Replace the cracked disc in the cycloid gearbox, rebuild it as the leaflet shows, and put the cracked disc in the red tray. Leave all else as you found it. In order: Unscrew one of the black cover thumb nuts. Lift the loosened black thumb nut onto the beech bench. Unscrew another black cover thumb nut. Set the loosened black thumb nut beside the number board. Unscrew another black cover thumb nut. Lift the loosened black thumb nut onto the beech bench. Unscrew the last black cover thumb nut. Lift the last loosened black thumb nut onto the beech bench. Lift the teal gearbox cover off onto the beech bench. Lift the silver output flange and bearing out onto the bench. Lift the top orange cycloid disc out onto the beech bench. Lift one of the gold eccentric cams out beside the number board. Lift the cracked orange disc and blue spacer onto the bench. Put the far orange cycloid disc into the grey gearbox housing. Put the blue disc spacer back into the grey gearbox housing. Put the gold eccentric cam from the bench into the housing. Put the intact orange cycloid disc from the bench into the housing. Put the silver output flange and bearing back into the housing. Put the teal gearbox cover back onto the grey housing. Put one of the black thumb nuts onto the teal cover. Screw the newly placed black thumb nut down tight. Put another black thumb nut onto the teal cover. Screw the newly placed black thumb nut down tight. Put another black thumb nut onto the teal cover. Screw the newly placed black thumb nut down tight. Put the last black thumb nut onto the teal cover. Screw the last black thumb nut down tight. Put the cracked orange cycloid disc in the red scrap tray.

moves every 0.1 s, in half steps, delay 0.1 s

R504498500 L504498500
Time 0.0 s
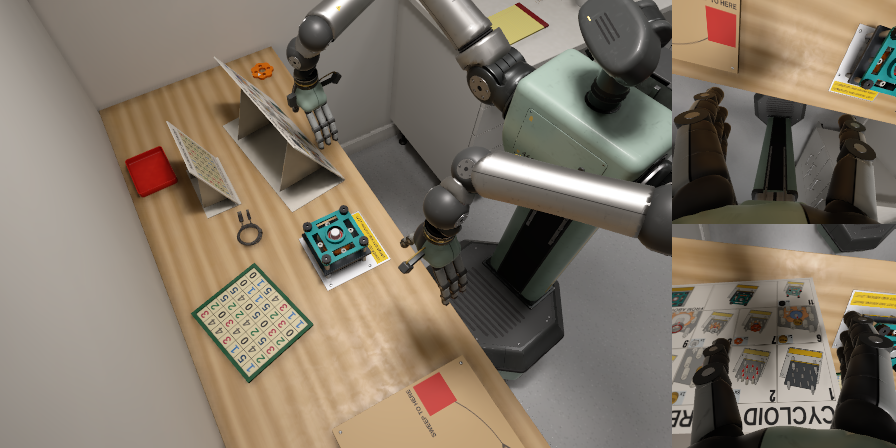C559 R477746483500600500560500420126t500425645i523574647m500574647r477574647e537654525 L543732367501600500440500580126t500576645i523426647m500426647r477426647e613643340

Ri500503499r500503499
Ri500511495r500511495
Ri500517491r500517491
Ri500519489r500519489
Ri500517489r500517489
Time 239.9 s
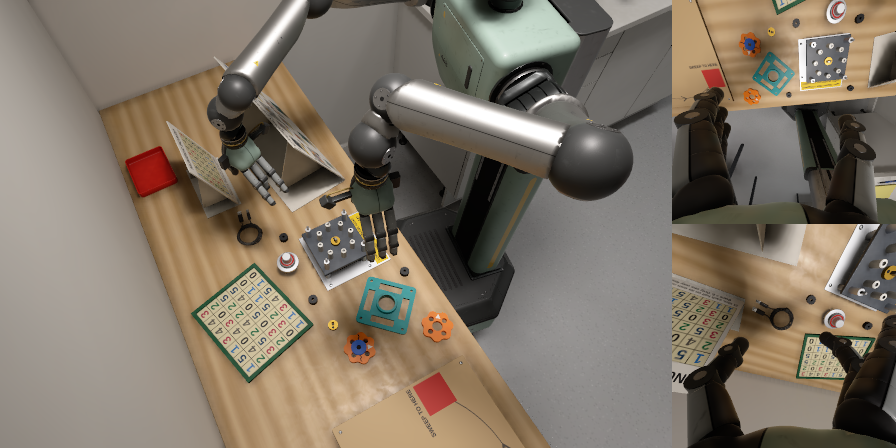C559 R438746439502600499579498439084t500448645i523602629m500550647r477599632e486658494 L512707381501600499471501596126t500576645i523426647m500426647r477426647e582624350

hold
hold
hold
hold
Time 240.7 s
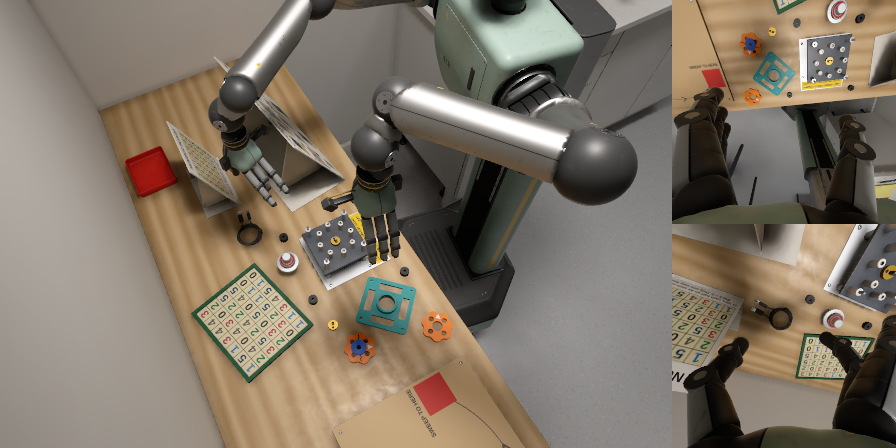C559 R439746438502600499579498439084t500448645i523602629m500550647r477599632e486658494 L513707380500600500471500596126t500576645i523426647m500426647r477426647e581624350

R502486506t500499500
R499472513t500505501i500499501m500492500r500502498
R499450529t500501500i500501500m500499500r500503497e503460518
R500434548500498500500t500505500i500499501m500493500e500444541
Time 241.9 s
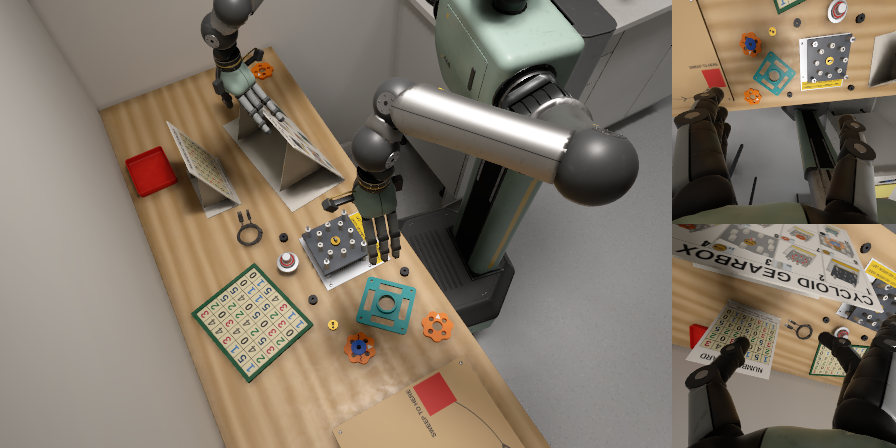C559 R437721476502600499580498441081t500450645i523603629m500548647r477599633e487636529 L513707380500600500471500596126t500576645i523426647m500426647r477426647e581624350

R494484611502498499500
R494488611502498499500i500502498e517490566
R495492607500498500500e519492563
R494496609
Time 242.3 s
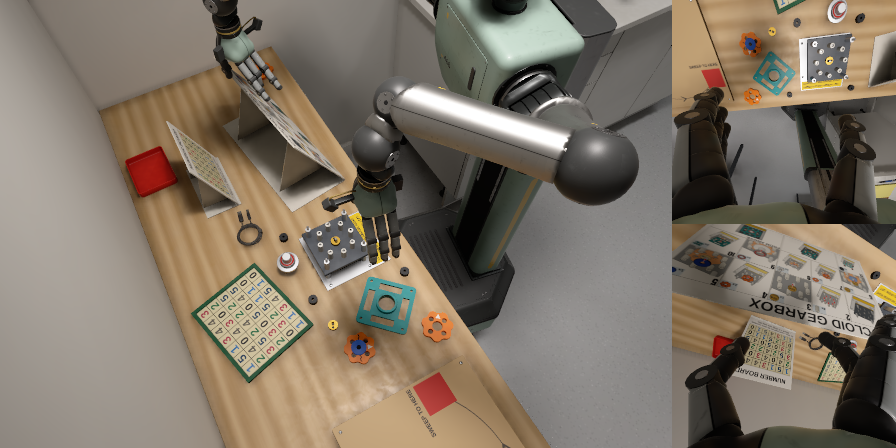C559 R435718500502600499581498442081t500449645i523601631m500548647r477599633e490633546 L513707380500600500471500596126t500576645i523426647m500426647r477426647e581624350

R494500609
R494506611502498499500
R494510609
R494512609501498502500
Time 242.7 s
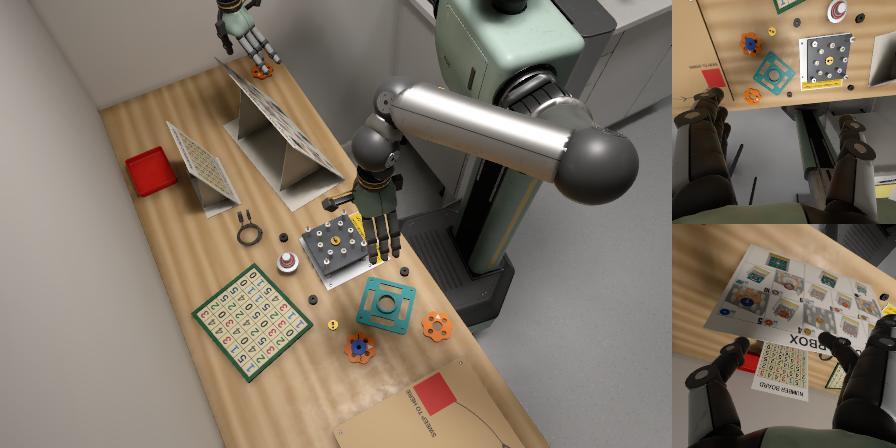C559 R433719523502600499582498443081t500449645i523601631m500548647r477599633e494634561 L513707380500600500471500596126t500576645i523426647m500426647r477426647e581624350

R494516605501498502500
R494522605
R496528602
R495532600502498499500
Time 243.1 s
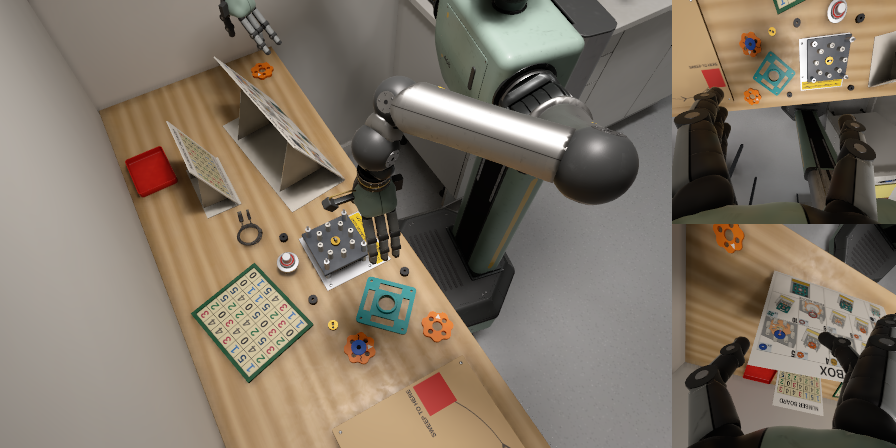C559 R432724546502600499583498444081t500449645i523601631m500548647r477599633e498638573 L513707380500600500471500596126t500576645i523426647m500426647r477426647e581624350

R493538601
R494544597501498502500
R495550592
R497556590
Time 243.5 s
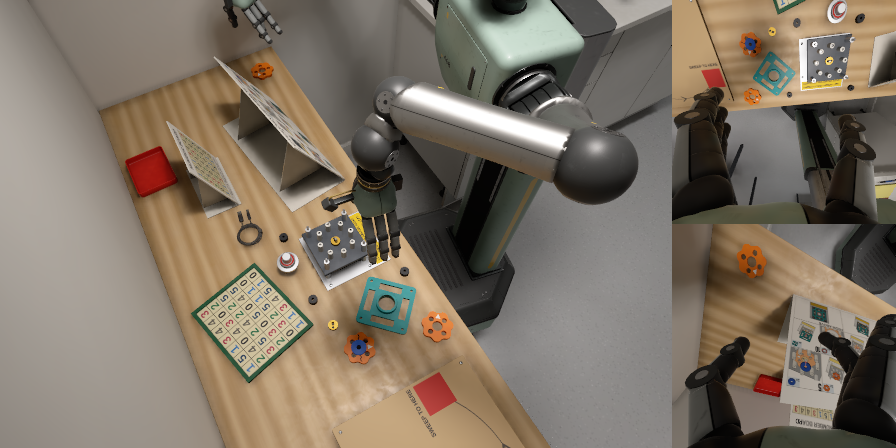C559 R430733568502600499584498445081t500449645i523601631m500548647r477599633e500644581 L513707380500600500471500596126t500576645i523426647m500426647r477426647e581624350

R496564586500498500500e490556517
R496572580e488568516
R498578571e489570513
R497582561502498501500e486562504
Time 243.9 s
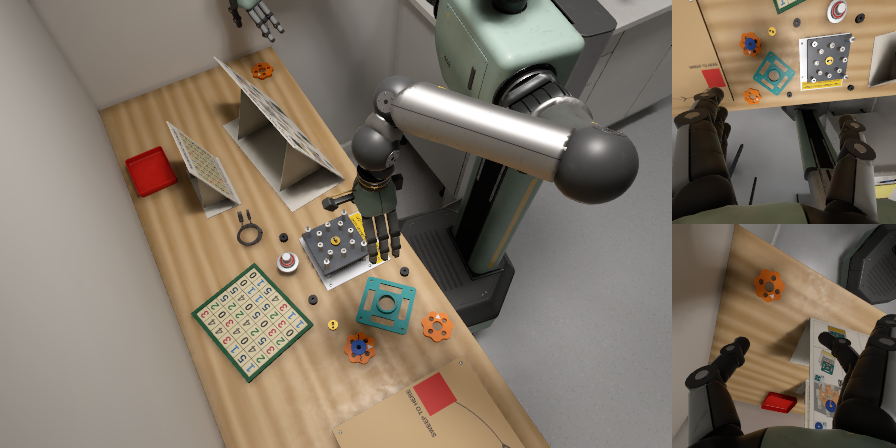C559 R429748586502600499584497446081t500449645i523601631m500548647r477599633e499656586 L513707380500600500471500596126t500576645i523426647m500426647r477426647e581624350

R500590554e485568500
R499592542501498502500e482570494
R501600535e479572485
R500598525e480566478
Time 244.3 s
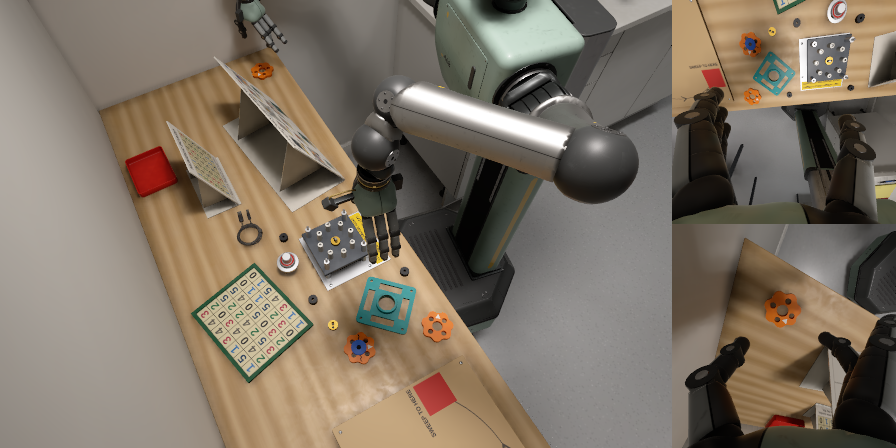C559 R428768597502600499585498447081t500449645i523601631m500548647r477599633e496670586 L513707380500600500471500596126t500576645i523426647m500426647r477426647e581624350

R502588514501498502500e484562477
R502568506e489552480
R504554501
R504542499
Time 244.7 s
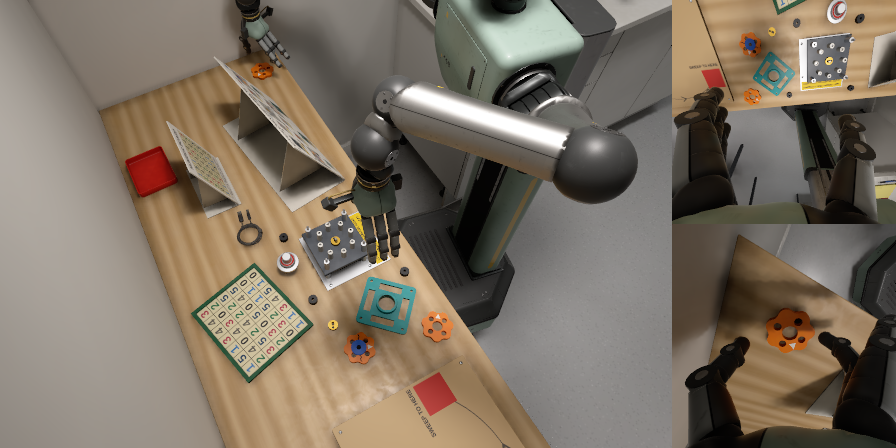C559 R428787601502600500586498448081t500449645i523601631m500548647r477599633e493683582 L513707380500600500471500596126t500576645i523426647m500426647r477426647e581624350

R502520499
hold
R503496497
hold
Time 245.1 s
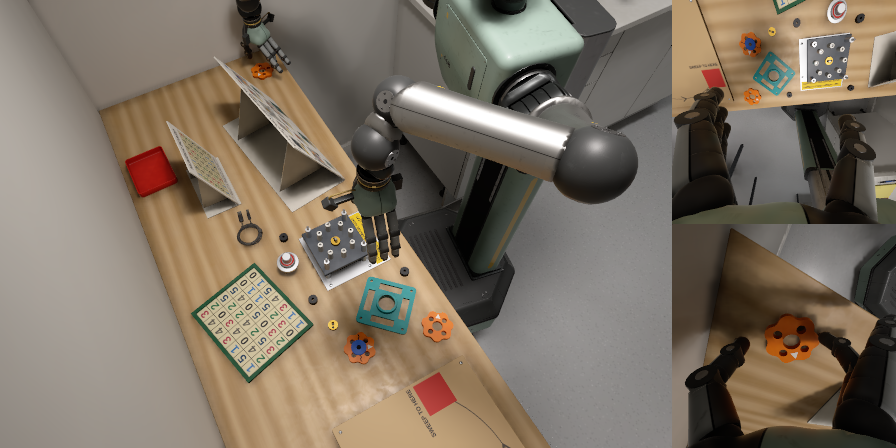C559 R428791601502600500586498448081t500449645i523601631m500548647r477599633e492687580 L513707380500600500471500596126t500576645i523426647m500426647r477426647e581624350

hold
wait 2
R503496497
R503496495
hold
